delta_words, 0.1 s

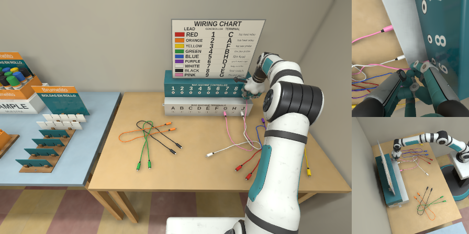R 402 579 721, 0 98 19, 95 -6 29, 13, tips 0 23 109, 12 -3 147, 9 11 148, 3 -5 127, 22 10 82. Base. Head 0 45. Camera 1557, 0 71 71, 100 0 0

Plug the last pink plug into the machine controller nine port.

R away 2 tipaway 0 open 7t500504491i497505498m501495499r504493489l498497511 B500500500
